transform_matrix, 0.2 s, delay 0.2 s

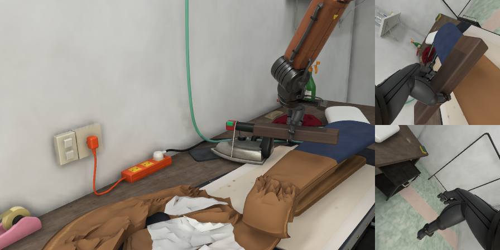R 476 24 309, 0 0 -100, 100 0 0, 81, tips 13 -10 103, 18 89 104, 3 90 105, -11 90 102. L 170 552 188, 1 12 -99, -97 -23 -4, 40, tips 12 -12 104, 17 -64 105, 3 -65 105, -10 -65 102. Camera -748 120 530, 71 64 -30, 66 -75 -4
right matrix: 0.001 1.000 0.000 0.476 1.000 -0.001 0.000 0.024 0.000 0.000 -1.000 0.309; gripper: 0.081; thumb: 0.013 -0.010 0.103; index: 0.018 0.089 0.104; middle: 0.003 0.090 0.105; ring: -0.011 0.090 0.102
left matrix: 0.235 -0.972 0.013 0.170 -0.965 -0.231 0.123 0.552 -0.116 -0.041 -0.992 0.188; gripper: 0.040; thumb: 0.012 -0.012 0.104; index: 0.017 -0.064 0.105; middle: 0.003 -0.065 0.105; ring: -0.010 -0.065 0.102

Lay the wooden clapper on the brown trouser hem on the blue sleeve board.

right matrix: 0.000 1.000 0.001 0.476 1.000 0.000 0.001 0.024 0.001 0.001 -1.000 0.309
left matrix: -0.005 -1.000 0.030 0.191 -0.995 0.008 0.102 0.511 -0.102 -0.029 -0.994 0.152; gripper: 0.025; thumb: 0.014 -0.054 0.087; index: 0.017 -0.040 0.098; middle: 0.004 -0.051 0.102; ring: -0.010 -0.060 0.101
